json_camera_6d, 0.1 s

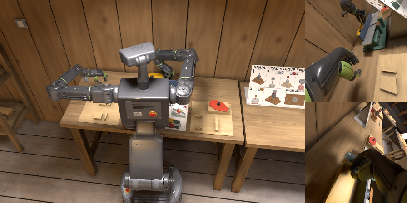R 112 -185 2066, -1 69 73, 98 16 -13, 26, tips 14 26 124, 24 66 126, 6 67 126, -10 43 56, -22 42 51. L -366 -145 2015, 27 58 77, -85 51 -9, 24, tips 15 -27 124, 21 -66 126, 5 -66 125, -13 -67 121, -27 -68 110. Base. Camera 1501, -3 -70 -72
{"right": {"position": [0.112, -0.185, 2.066], "rotation": [0.205, -0.708, 0.675, 0.979, 0.158, -0.132], "gripper": 0.026, "thumb": [0.014, 0.026, 0.124], "index": [0.024, 0.066, 0.126], "middle": [0.006, 0.067, 0.126], "ring": [-0.010, 0.043, 0.056], "little": [-0.022, 0.042, 0.051]}, "left": {"position": [-0.366, -0.145, 2.015], "rotation": [0.449, 0.630, -0.634, -0.853, 0.513, -0.094], "gripper": 0.024, "thumb": [0.015, -0.027, 0.124], "index": [0.021, -0.066, 0.126], "middle": [0.005, -0.066, 0.125], "ring": [-0.013, -0.067, 0.121], "little": [-0.027, -0.068, 0.110]}, "base": [0.000, 0.000, 0.000]}

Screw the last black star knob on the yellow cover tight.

{"right": {"position": [0.111, -0.186, 2.065], "rotation": [0.306, -0.691, 0.655, 0.952, 0.230, -0.202], "gripper": 0.011, "thumb": [0.016, 0.044, 0.119], "index": [0.022, 0.056, 0.123], "middle": [0.005, 0.057, 0.122], "ring": [-0.010, 0.043, 0.055], "little": [-0.021, 0.041, 0.051]}, "left": {"position": [-0.366, -0.145, 2.015], "rotation": [0.449, 0.630, -0.633, -0.853, 0.513, -0.094], "gripper": 0.024, "thumb": [0.015, -0.027, 0.124], "index": [0.021, -0.066, 0.126], "middle": [0.004, -0.066, 0.125], "ring": [-0.013, -0.066, 0.121], "little": [-0.027, -0.069, 0.110]}, "base": [0.000, 0.000, 0.000]}
